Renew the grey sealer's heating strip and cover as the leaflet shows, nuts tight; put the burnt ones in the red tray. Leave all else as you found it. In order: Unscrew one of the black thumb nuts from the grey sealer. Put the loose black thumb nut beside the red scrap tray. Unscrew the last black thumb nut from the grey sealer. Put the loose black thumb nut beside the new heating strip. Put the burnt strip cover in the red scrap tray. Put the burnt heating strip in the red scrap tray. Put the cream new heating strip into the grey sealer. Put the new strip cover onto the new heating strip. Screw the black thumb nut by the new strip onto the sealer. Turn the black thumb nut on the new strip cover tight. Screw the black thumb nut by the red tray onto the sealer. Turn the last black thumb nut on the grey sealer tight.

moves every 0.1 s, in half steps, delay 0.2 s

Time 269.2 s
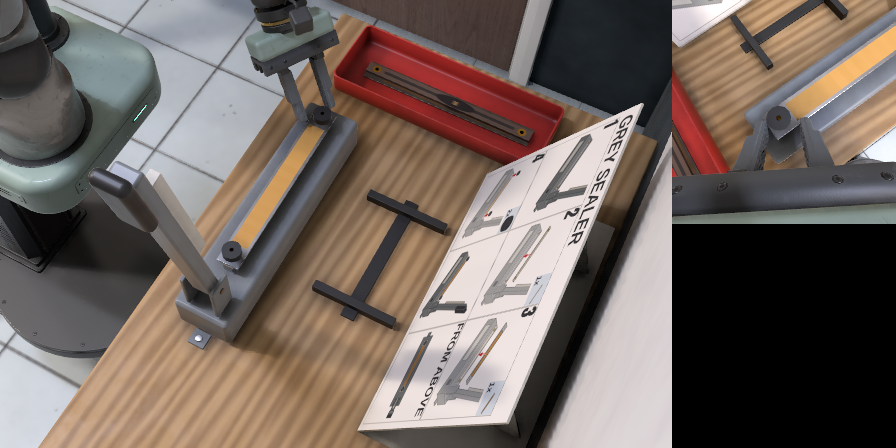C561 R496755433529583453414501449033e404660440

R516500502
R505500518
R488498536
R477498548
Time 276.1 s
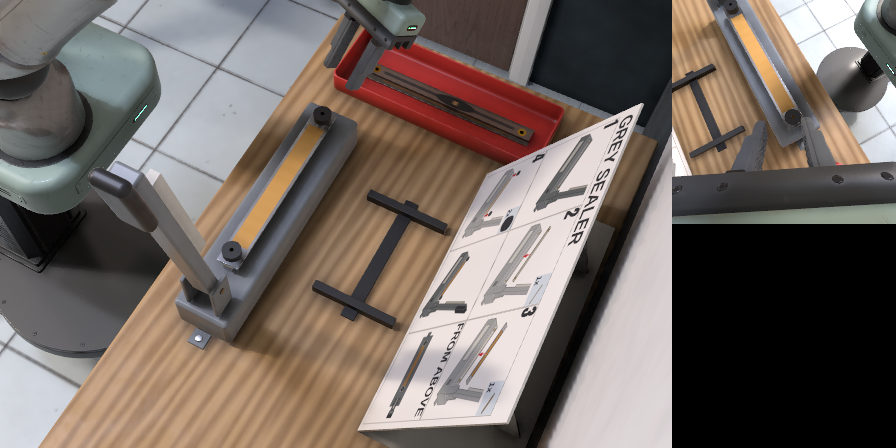C561 R502735435457583466438500579036e440678433

hold
hold
hold
hold
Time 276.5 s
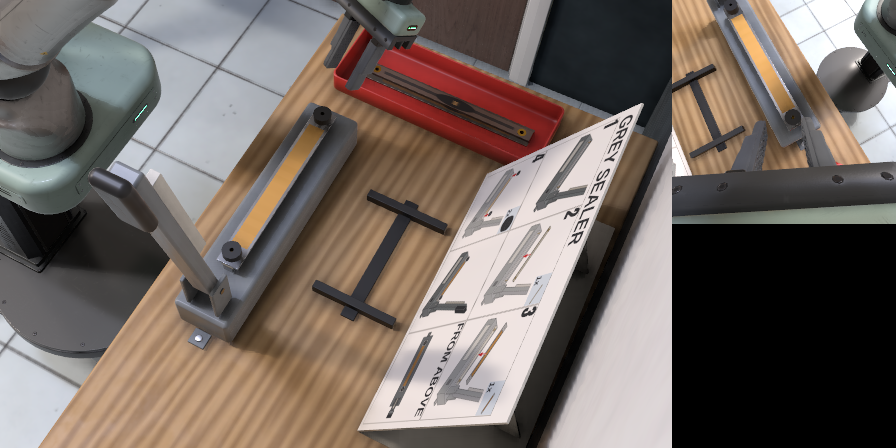C561 R502735435456583466439500579036e440678433

hold
hold
hold
hold
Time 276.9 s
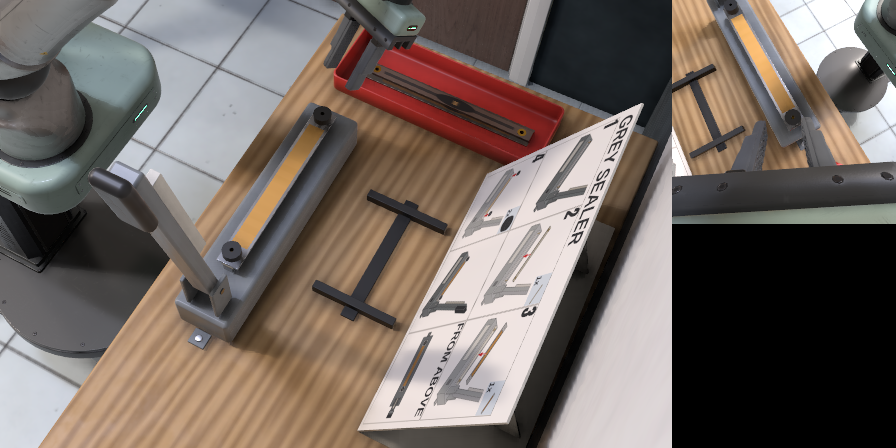C561 R502735435456583466439500579036e440678433

done
